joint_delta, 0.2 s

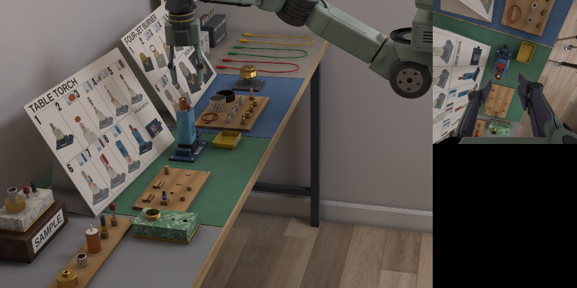R joints 2 120 -90 54 -64 107 127, 756 284 220, -1 0 -100, -95 -32 1, 52. Torso joints 600. Base. Camera 14 1856 877, 35 -82 -44, -93 -37 -6

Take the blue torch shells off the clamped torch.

R487499477475501487620500 B500500500
